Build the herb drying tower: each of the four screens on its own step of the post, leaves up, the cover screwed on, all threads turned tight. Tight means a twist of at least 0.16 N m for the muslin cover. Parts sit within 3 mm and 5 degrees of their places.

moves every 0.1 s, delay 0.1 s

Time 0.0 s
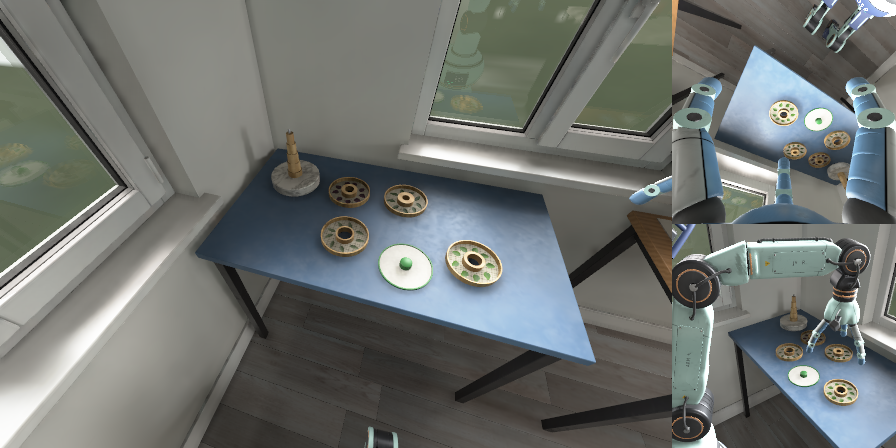C549 R617562303500600500402500522142t500418647i571541647m429541647e562508236

hold
B501501500
B502504500
B504507500
B507511500
B509515500
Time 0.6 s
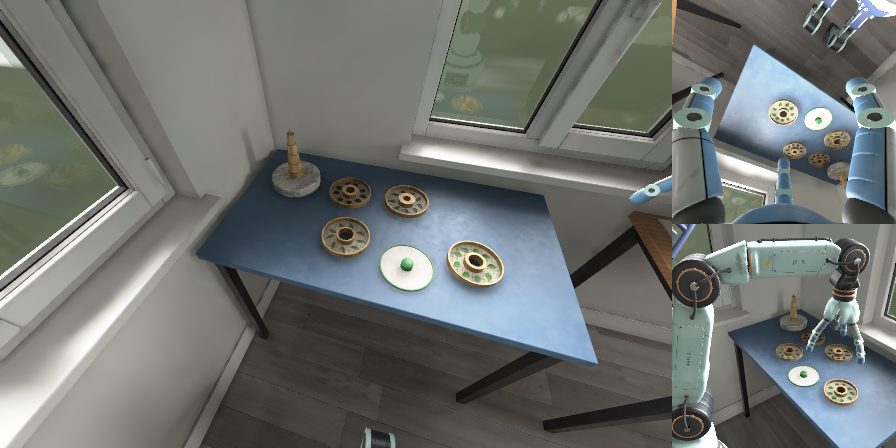C549 R617562303500600501402500522142t500418647i571541647m429541647e562508236

B511518500
B513521500
B515524499
B517528499
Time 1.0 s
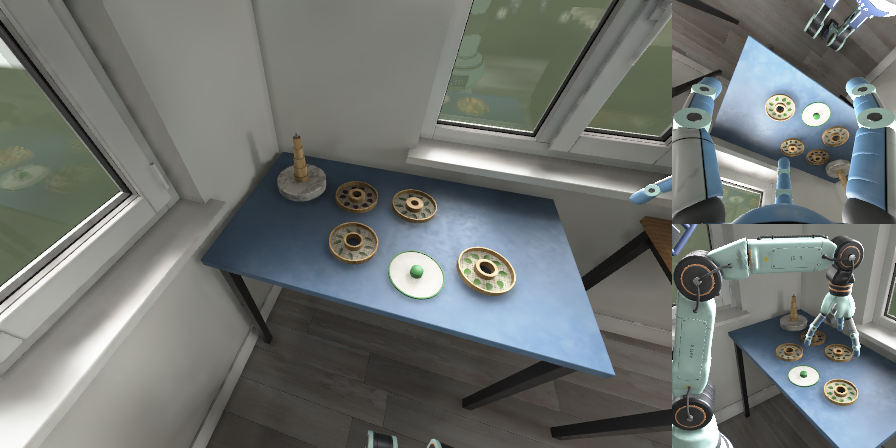C549 R617562303500600501402500522142t500418647i571541647m429541647e560508237

B519530500
B520532500
B521534500
B522536499
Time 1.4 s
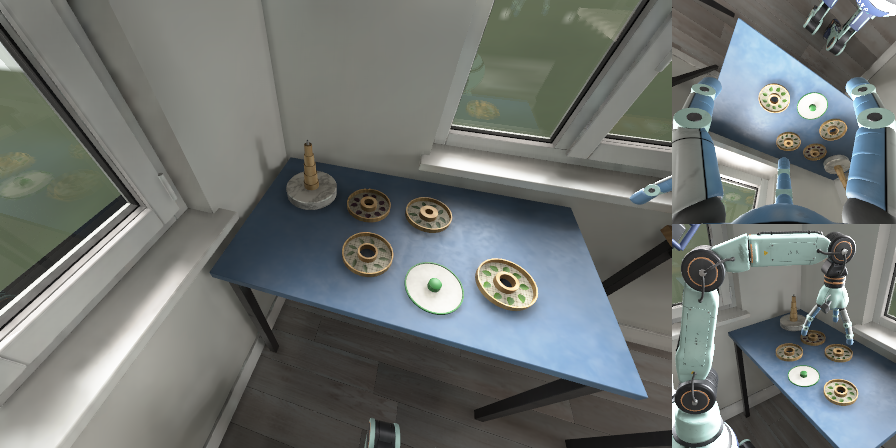C549 R617563303500600501402500522142t500418647i571541647m429541647e560508238

B523536499
B523537500
B523538500
B524539499
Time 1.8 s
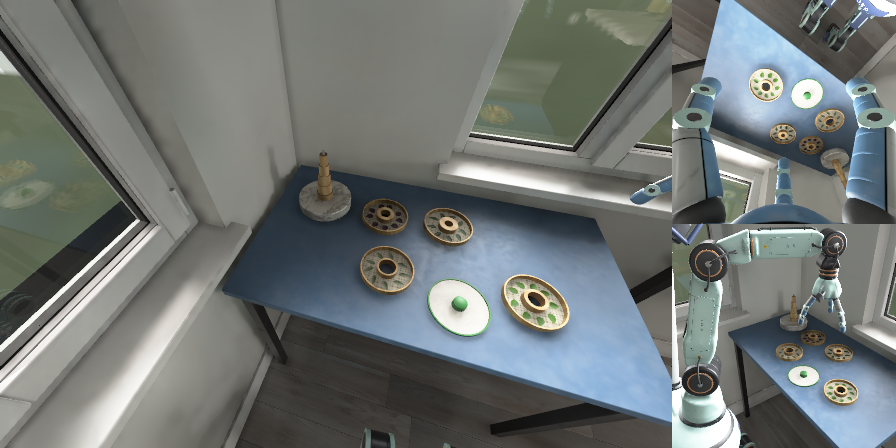C549 R617563303500600500402500522142t500418647i571541647m429541647e560508238

B524539499
B524538500
B523537500
B522535500
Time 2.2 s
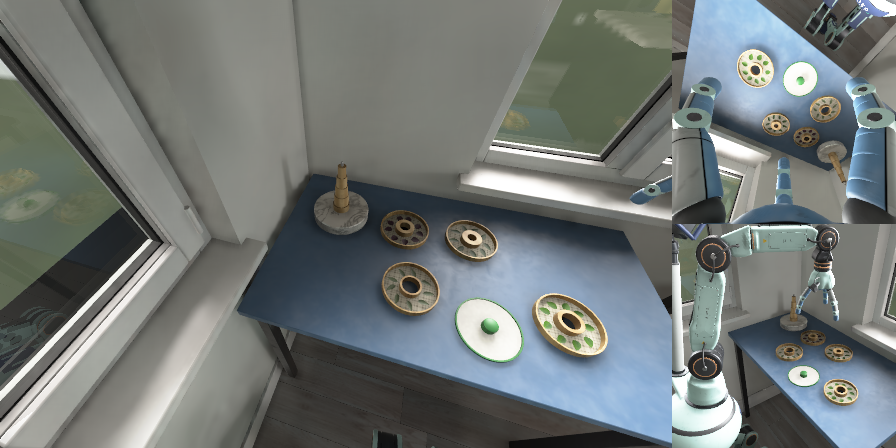C549 R617562303500600500402500522142t500418647i571541647m429541647e560508238

B521534499
B520532499
B519531500
B518528500
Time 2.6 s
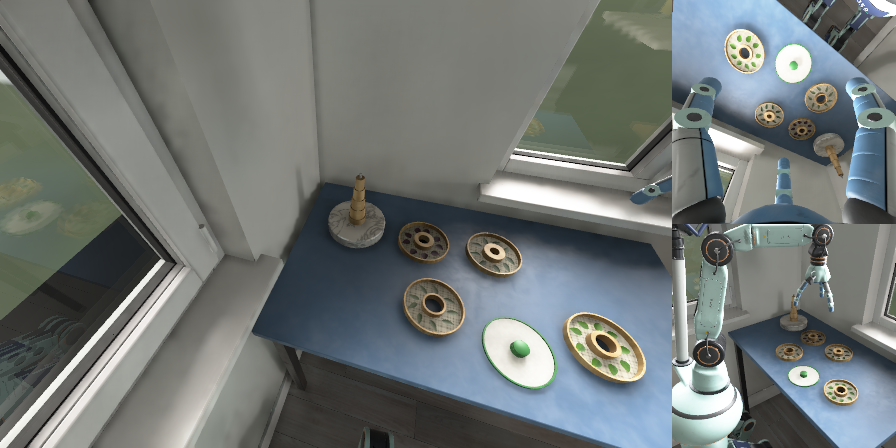C549 R617562303500600500402500522142t500418647i571541647m429541647e562508236

B515525500
B513522500
B512519500
B510516499
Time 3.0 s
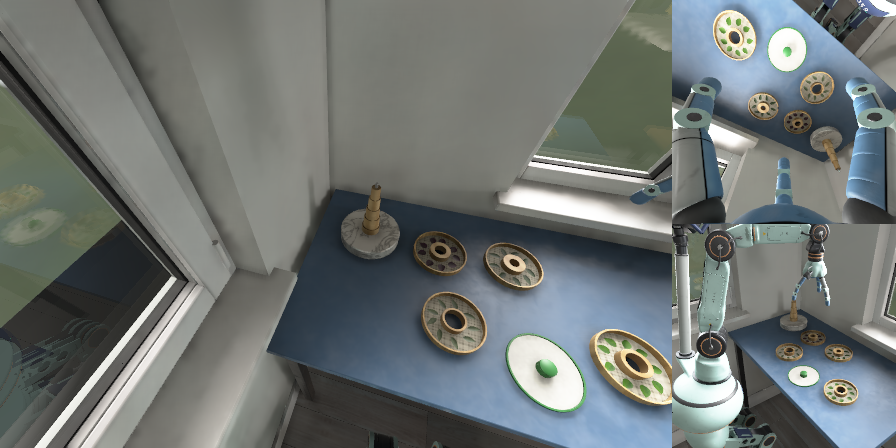C549 R617562303500600500402500522142t500418647i571541647m429541647e562508236

B508513499
B506509500
B503505500
hold
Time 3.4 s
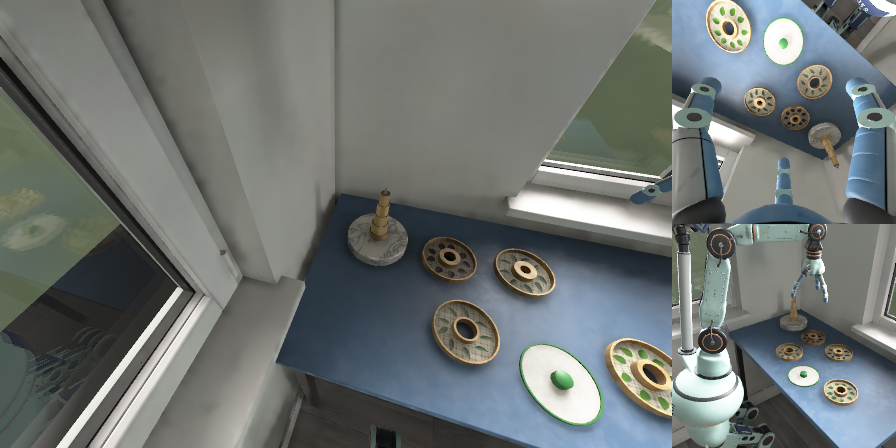C549 R617562303500600500402500522142t500418647i571541647m429541647e562508236

hold
hold
hold
hold
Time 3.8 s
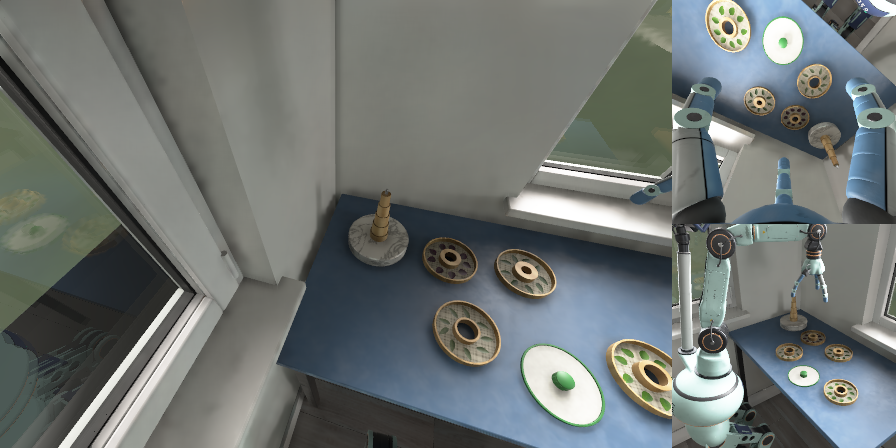C549 R617562303500600500402500522142t500418647i571541647m429541647e562508236

hold
R495513499500503500500t500508500i493496500m507496500
R489527498500505500500t500512500i490494500m510494500
R484537498500507500500t500511500i490495500m510495500
R483542498500509500500t500508499i491495499m509495499
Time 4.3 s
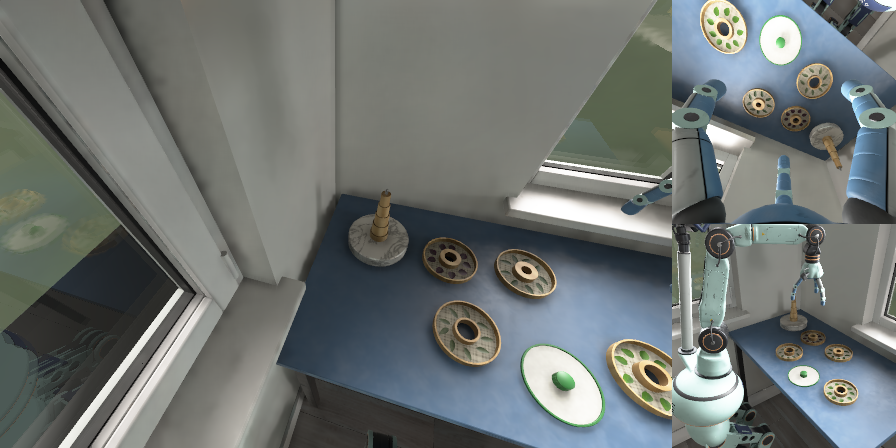C549 R614570302500600500404500527128t500428647i563536647m437536647e559508234

R481546497500510500500t500506500i491495500m509495500
R481546497500510500500t500505500i491494500m509494500
R481546497500509500500t500506500i490494500m510494500
R481547497500509500500t500507500i490494500m510494500
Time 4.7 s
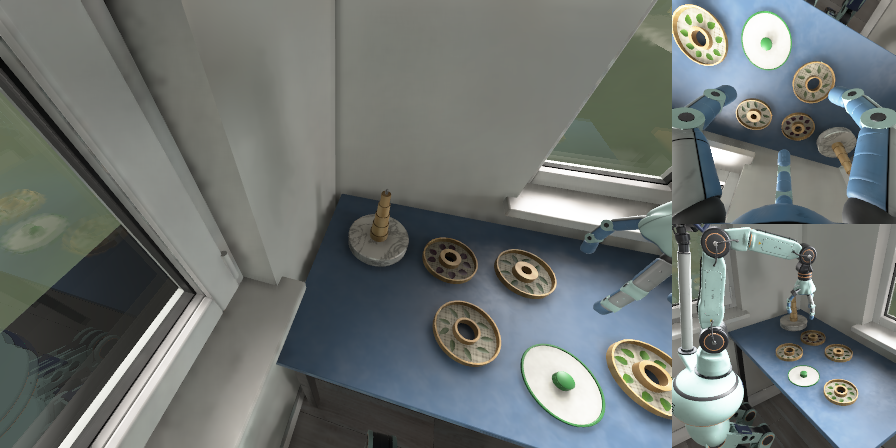C549 R606590301500600500409500541107t500436647i552530647m448530647e558507232

R480548497500510500500t500508500i490494500m510494500
R481547497500510500500t500508500i496498500m504498500
R482547497501510500500t500508500i496498500m504498500
R484547498501509500500t500508500i496498500m504498500
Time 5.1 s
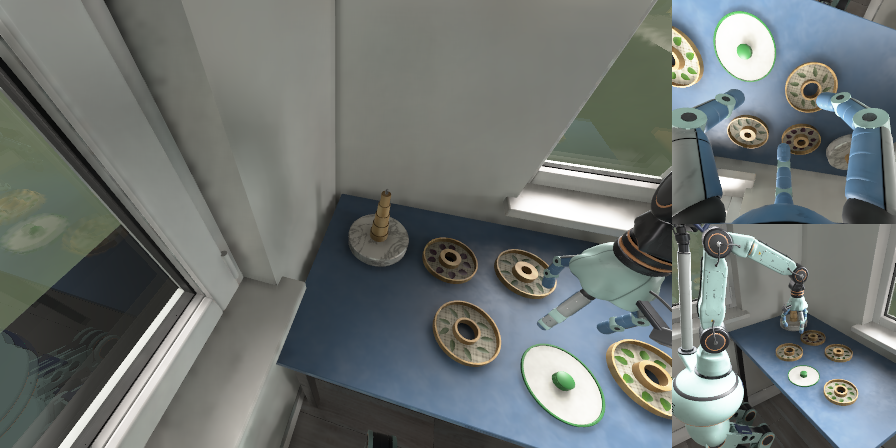C549 R597612300501600500416501554086t500445647i543524647m457524647e559508235

R485548498500509501500t500508500
R488548498500509501500t500507500i487492498m513492498
R491546498500509500500t500503500i499499500m501500500
R493541499500508500500t500501500i502501500m498501500
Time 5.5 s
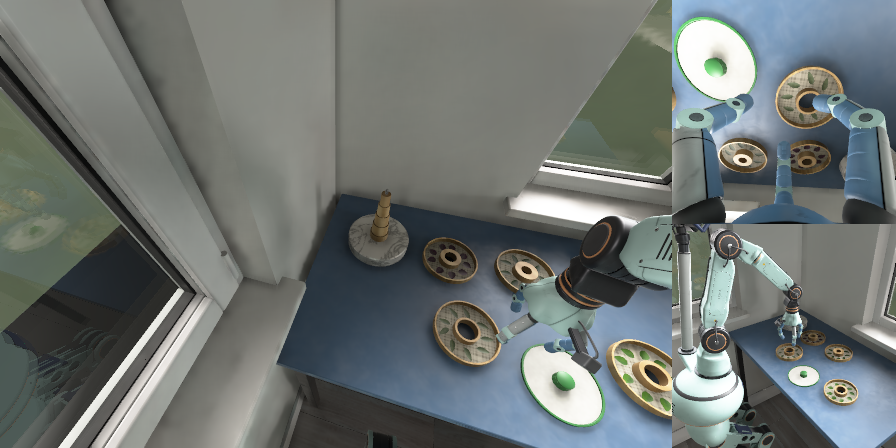C549 R591633299500600499424500565067t500455647i534520646m466520646e564511245

R496534499501506500500
R499525499501503500500
R500513499
R500504500
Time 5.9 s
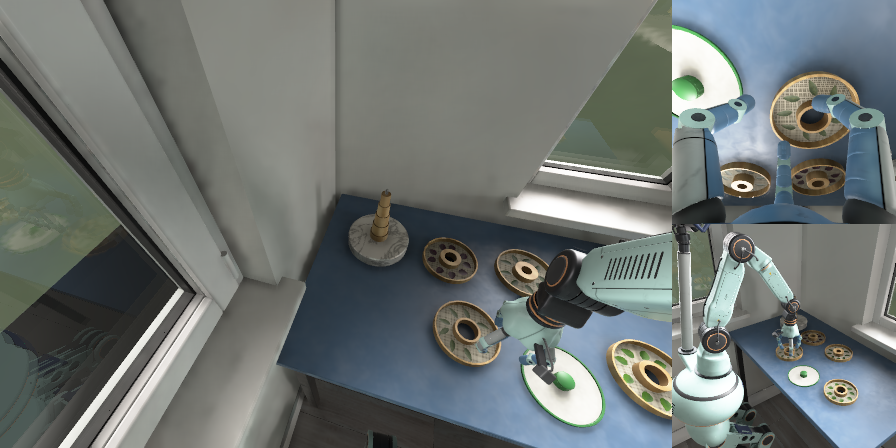C549 R590646299500600500429500571073t500455647i539522647m461522647e567514252

hold
hold
hold
R500507501
R500515502
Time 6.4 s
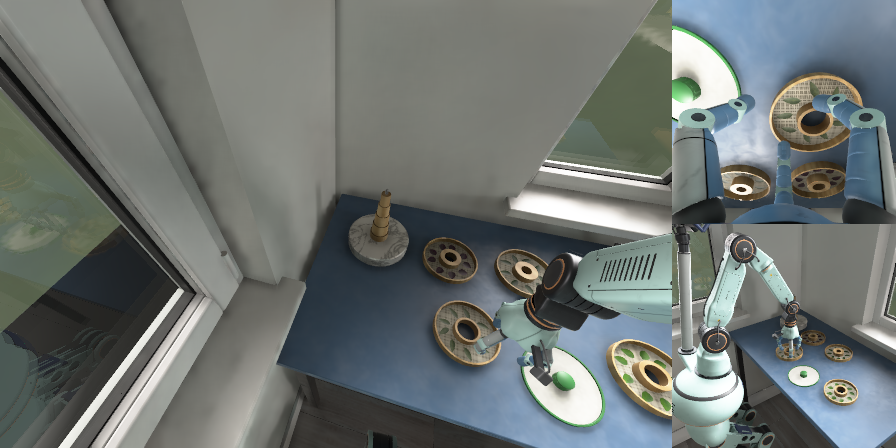C549 R590647299500600500429500571074t500455647i539522647m461522647e568515253

R501520503
R501521502
R500517501
R500513500
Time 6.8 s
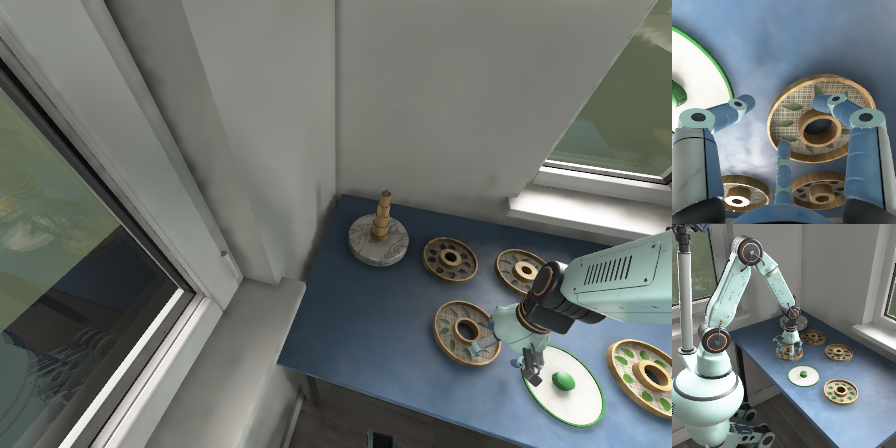C549 R590655300500600500429500571074t500455647i539522647m461522647e571519260

R500507500
hold
hold
hold
Rt500512501i513508500m487507500
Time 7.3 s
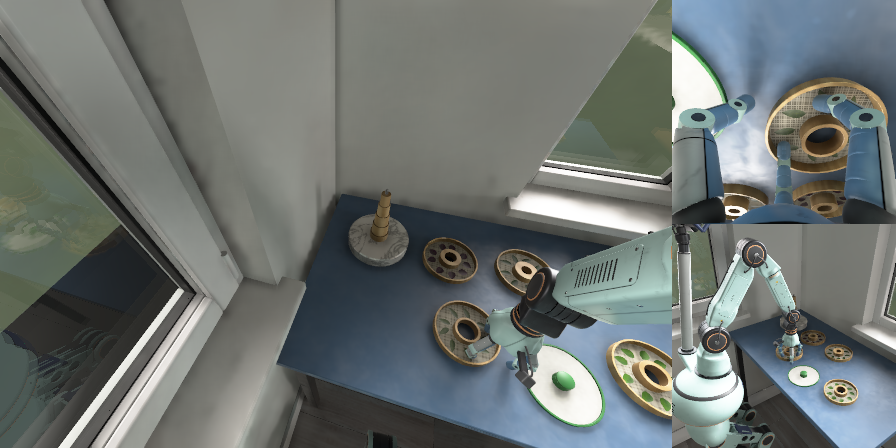C549 R590658300500600500429500571074t500455647i539522647m461522647e572520262

Rt500508503
Rt500509502i513508499m487507499
Rt500511501i509505500m491505500
Rt500514499m494504500
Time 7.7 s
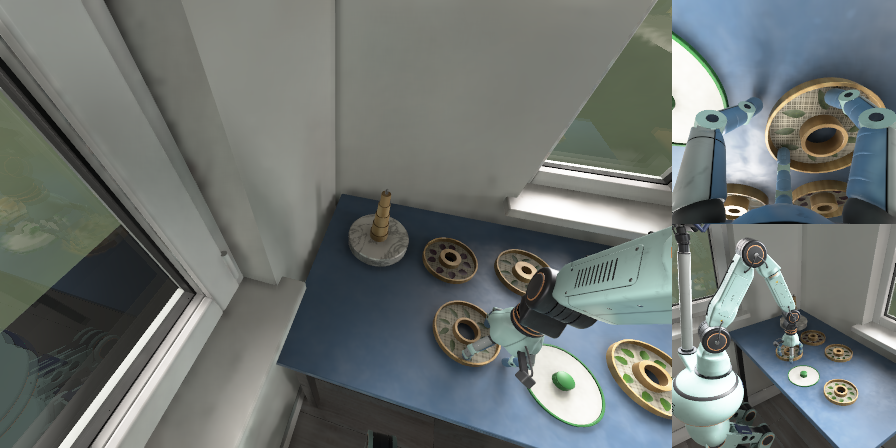C549 R590658300500600500429500571088t500467649i553531646m447530646e572520262

Rt500514498
Rt500514497
Rt500514497
Rt500513498m499500500
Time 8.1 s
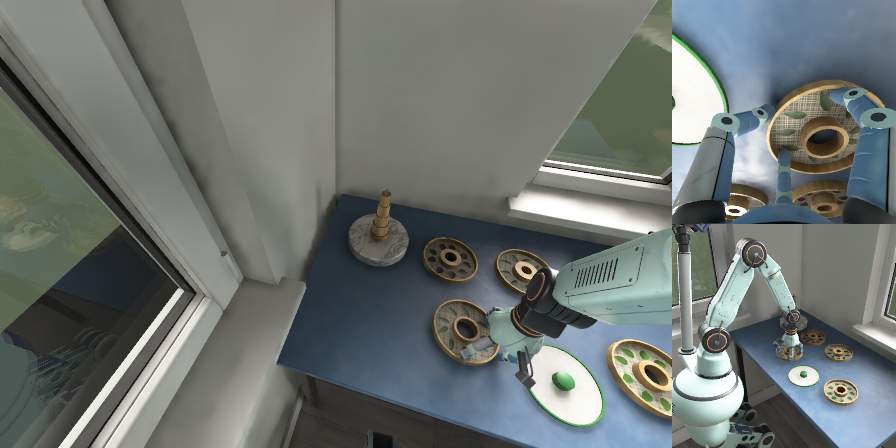C549 R590658300500600500429500571081t500484647i555534647m445534647e571520262

Rt500512497i502499499m497499499
Rt500513497i504498499m495497500
Rt500514494i507496498m493495499
Ri509494498m492493499
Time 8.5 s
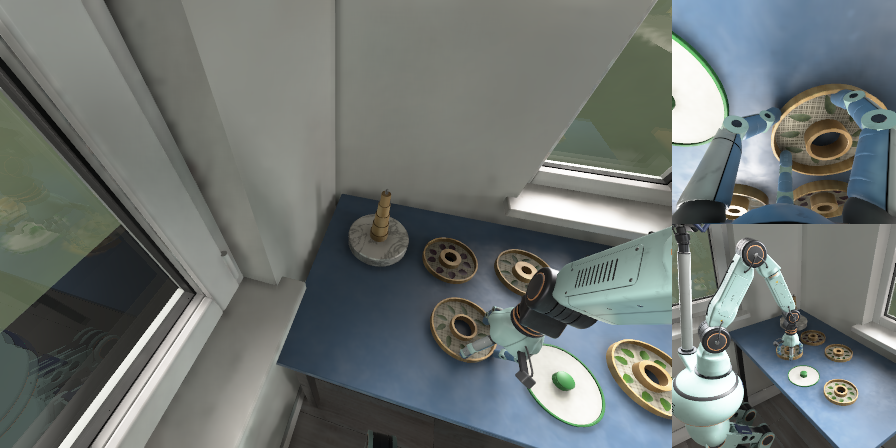C549 R590658300500600500429500571078t500489648i554535646m445535647e571520262

Rt500512494m491493499
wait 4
R500498500
R500490500
R499480501
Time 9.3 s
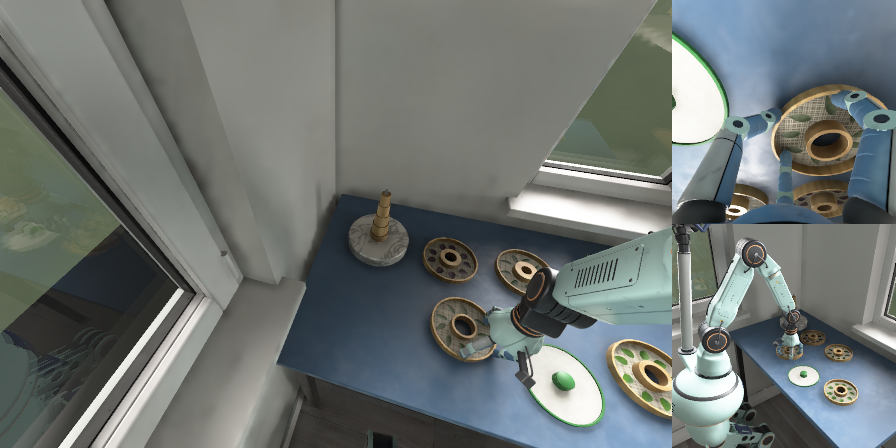C549 R590656300500600500429500571077t500489648i554535646m445535647e571519260

R496471506
R492465513
R487463521
R482463528500499500500
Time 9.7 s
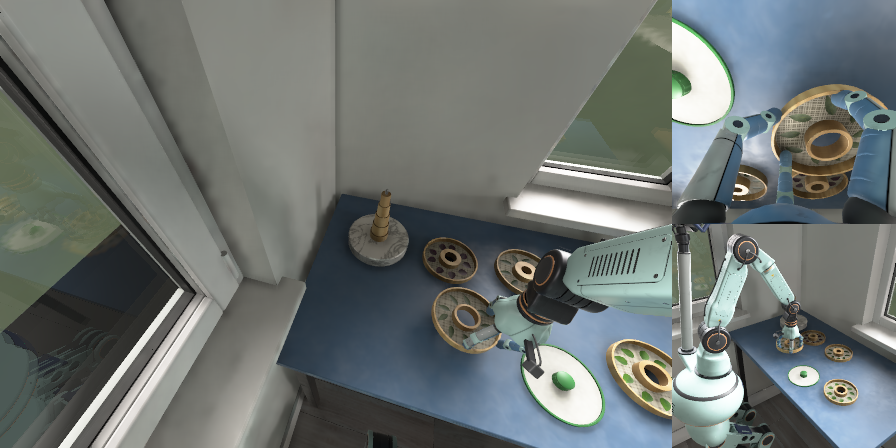C549 R587642305500600500429500571077t500489648i554535646m445535647e566514252

R480464531
R480465531
R480465531500499500500
R479464532
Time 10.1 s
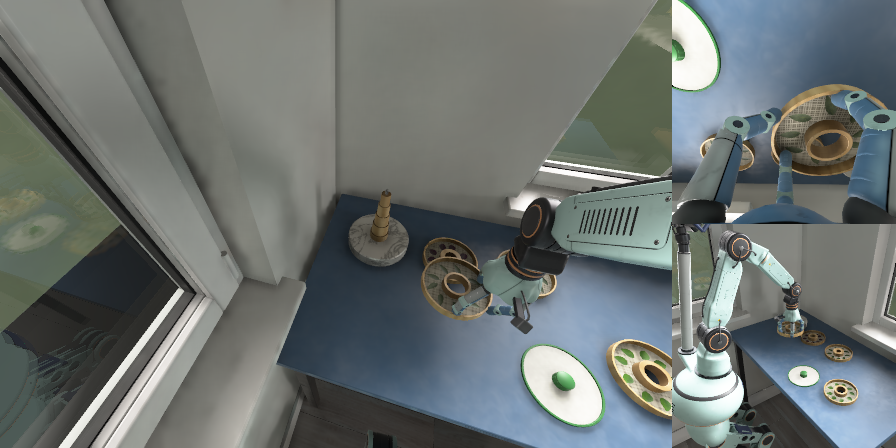C549 R579628317501600500428500570077t500489648i554535646m445535647e562513250

R480465532
R480465531500499501500
R479465531
R480467531
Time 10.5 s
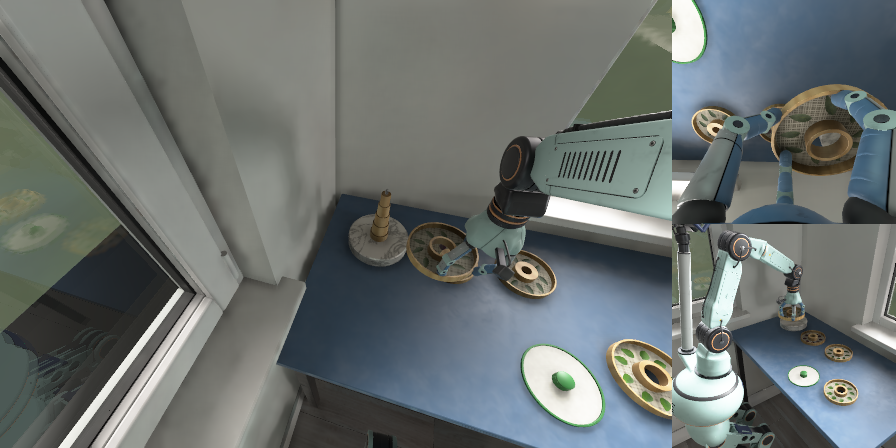C549 R569612330501600500427501569077t500489648i554535646m445535647e560514252

R478469535
R476475537500499500500
R474485540
R473494542501499501500
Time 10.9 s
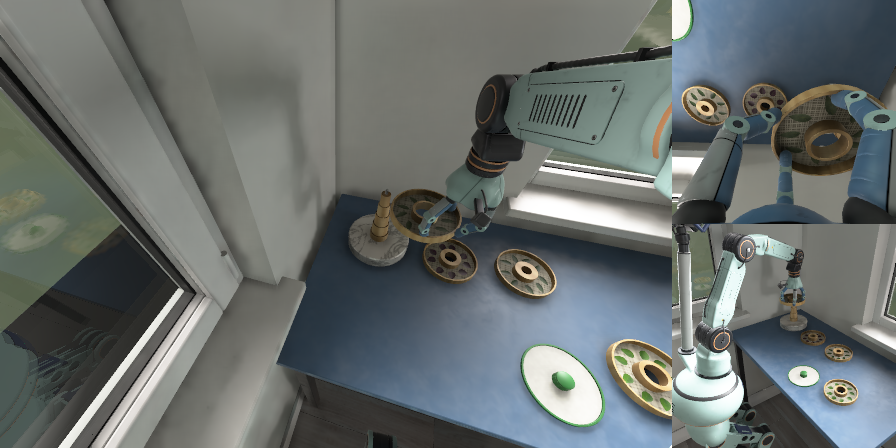C549 R559600345501600499427501568077t500489648i554535646m445535647e558519263

R474500539501499501500
R477502535
R482503528
R487502519
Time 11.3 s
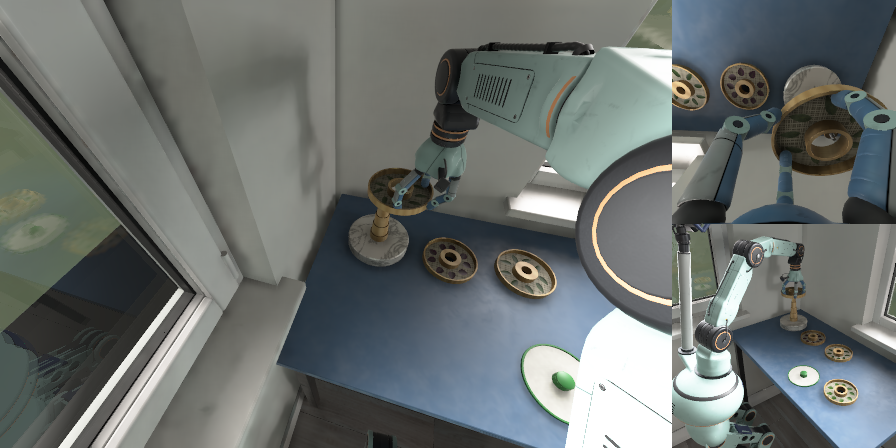C549 R548599361500600499426501568077t500489648i554535646m445535647e554529276

R494501510
hold
hold
hold
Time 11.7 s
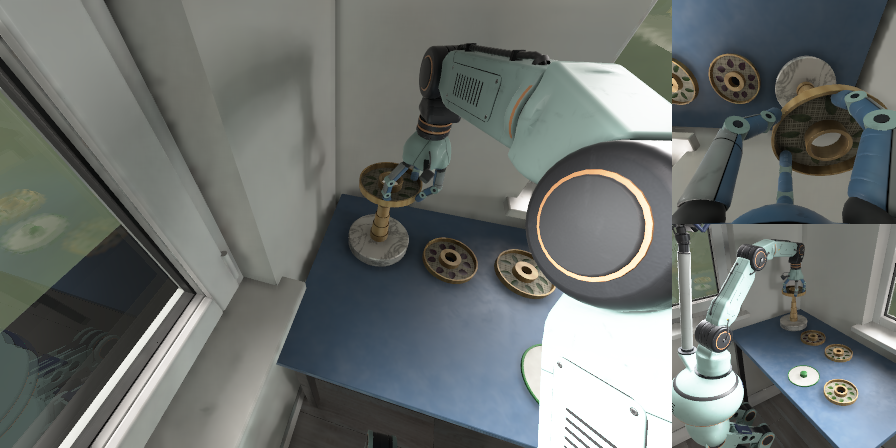C549 R546600365500600500426500568077t500489648i554535646m445535647e553531279

hold
R499508503
R498517506
R498524504500499499500
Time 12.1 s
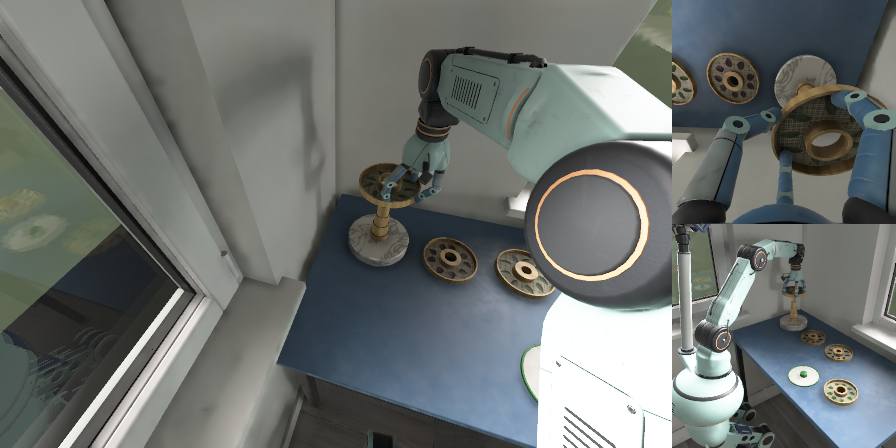C549 R545603366500600500426500568077t500489648i554535646m445535647e553532280

R499526501
R500524499500500500500
R501519500
R501511500
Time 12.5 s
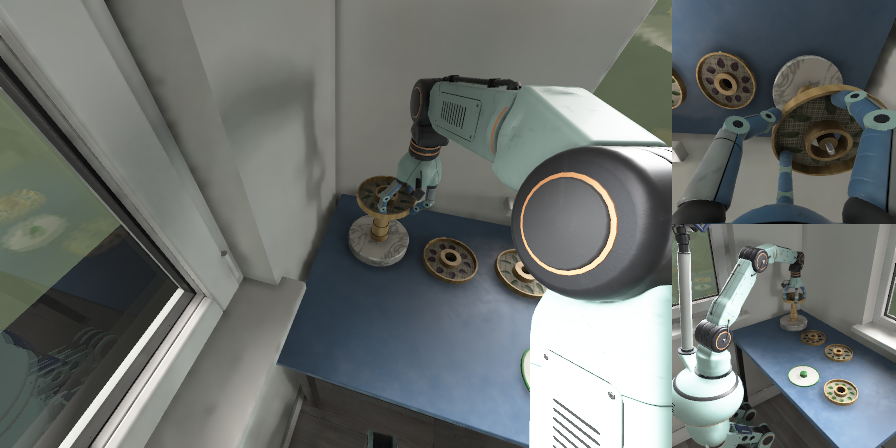C549 R545613366501600500426501567077t500489648i554535646m445535647e553534282

R500504500
hold
hold
hold
R499507499
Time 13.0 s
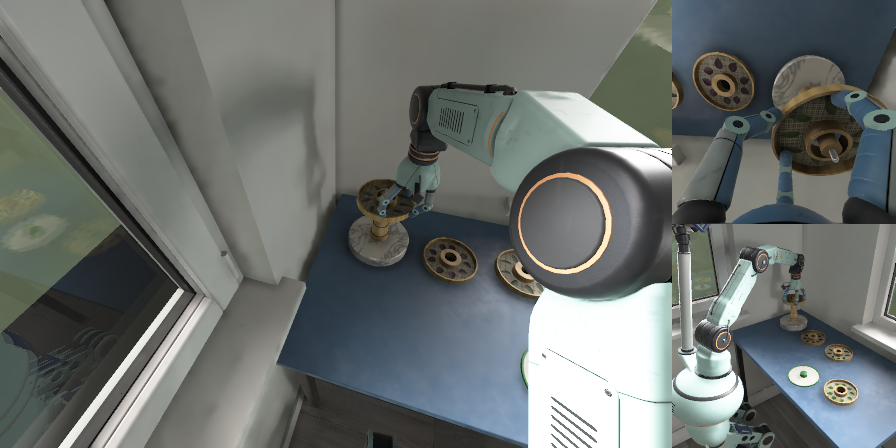C549 R545615366501600500426501567077t500489648i554535646m445535647e553534282

R499516499
R499522500
R500524500
R500524500
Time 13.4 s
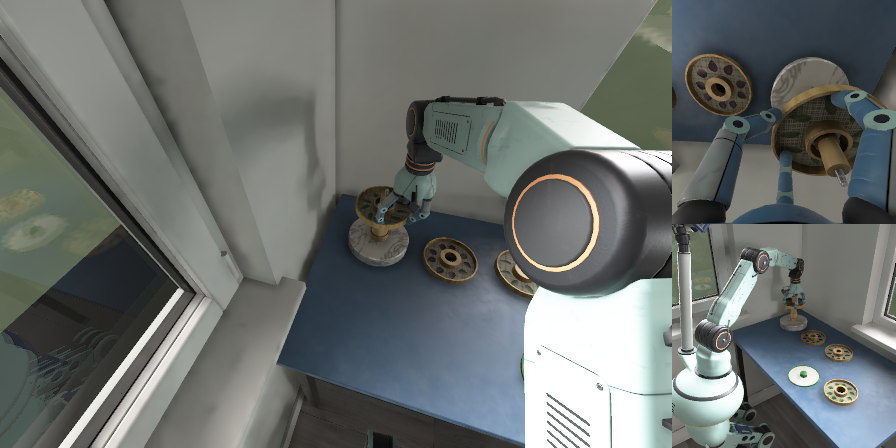C549 R545623366501600500426501567077t500489648i554535646m445535647e553536284

R500524499
R500520499
R501516500
R501508500
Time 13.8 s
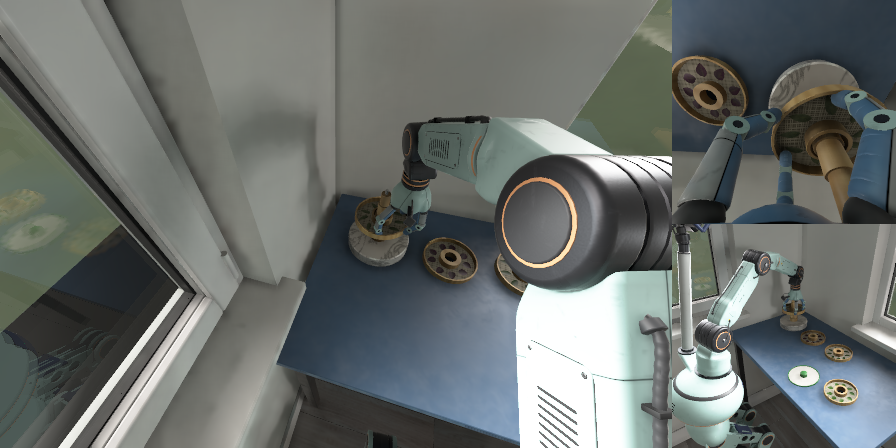C549 R545632366501600500426501567077t500489648i554535646m445535647e553538286

hold
hold
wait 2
R500501501
R500502501501500501500
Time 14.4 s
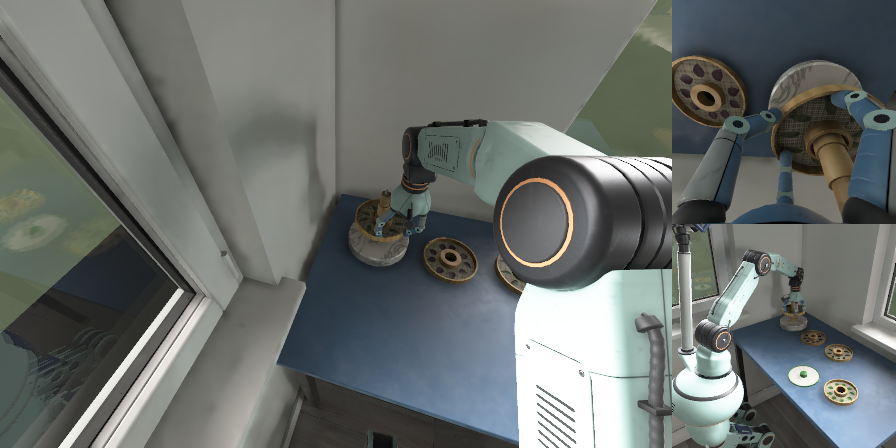C549 R545633366501600500426501567077t500489648i554535646m445535647e553538286

R500503501
R500503500
R500503500
R500503500
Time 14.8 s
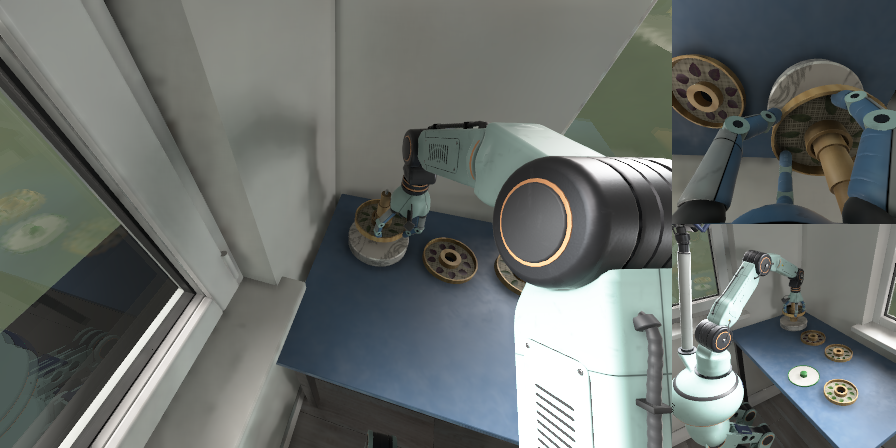C549 R545634366500600500426500567077t500489648i554535646m445535647e553539286

R500503500
R500505500
R500506500
R500505500
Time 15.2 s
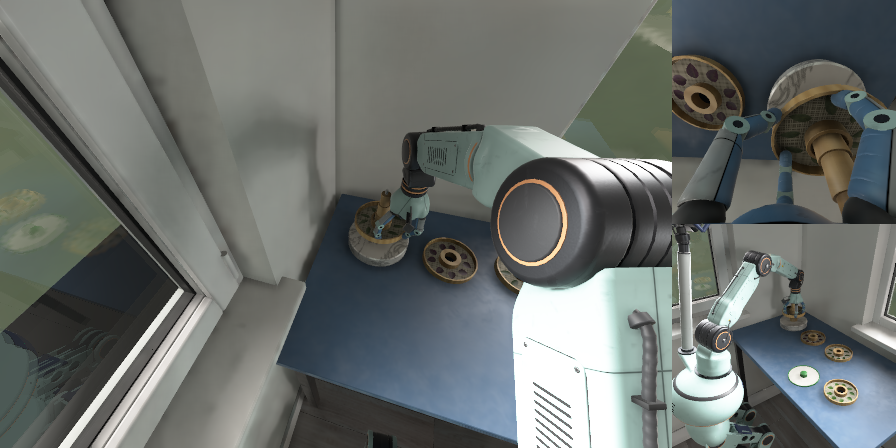C549 R545637366500600500426500567077t500489648i554535646m445535647e553539287

R500505500
R500505500
R500505500
R500505500
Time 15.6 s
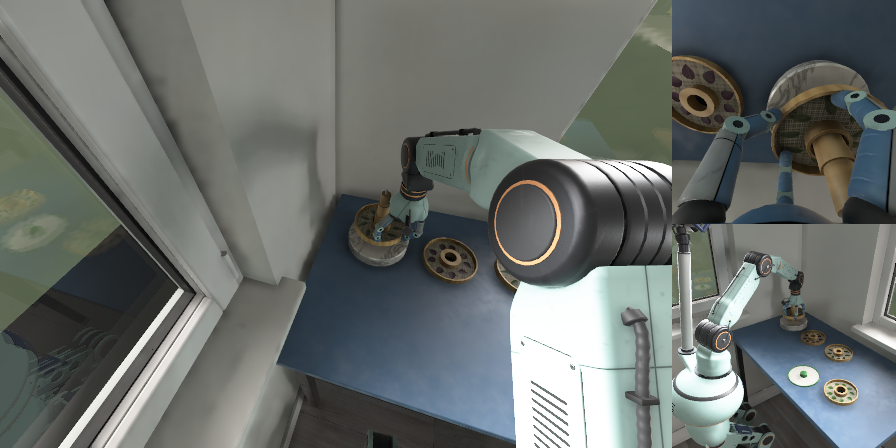C549 R545639366500600500426500567077t500489648i554535646m445535647e553540288

R500506500
R500506500
R500506500
R500505500
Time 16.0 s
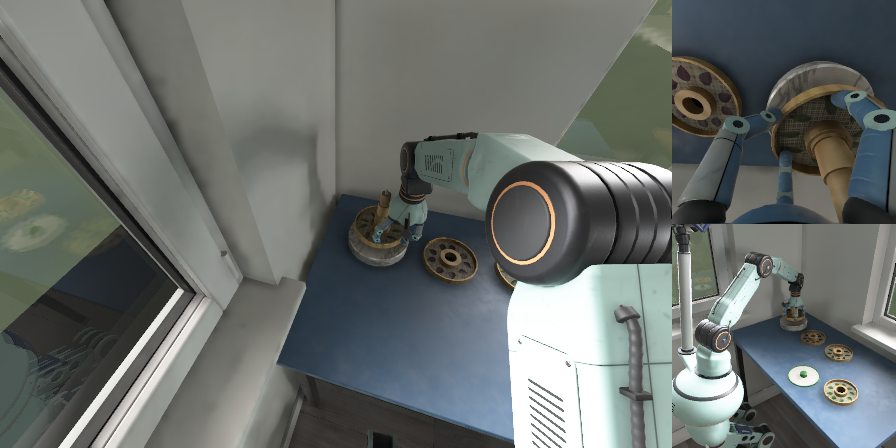C549 R545642366500600500426500567077t500489648i554535646m445535647e553541288

R500505500
R500504500
R500503500
R500503500
